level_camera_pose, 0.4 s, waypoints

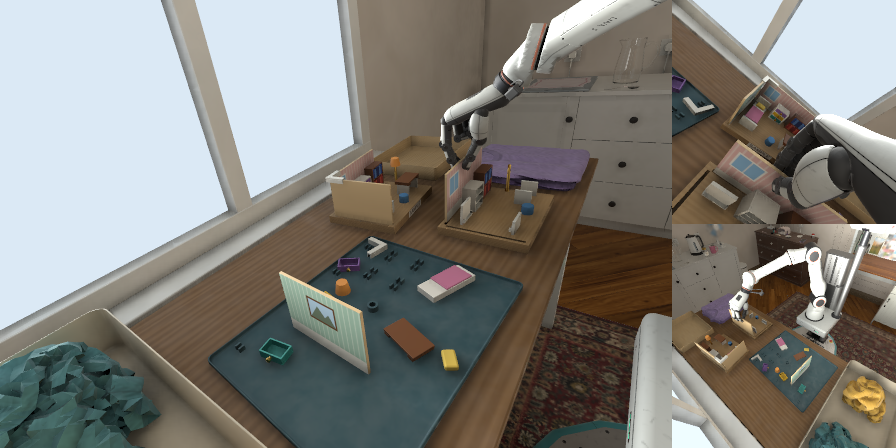R 278 330 864, -2 100 10, -79 -7 60, 1, tips 20 55 177, 33 77 178, 8 77 179, -15 61 79, -31 60 72. Base. Camera 486, -7 47 88, 99 14 0
R570582466498600510421493560001t500500500i500500500m500500500r500500500l500500500 B500500500

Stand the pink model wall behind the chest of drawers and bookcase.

R569583466499600510421493560000t501518494i498491497m499491496r501500500l501499500
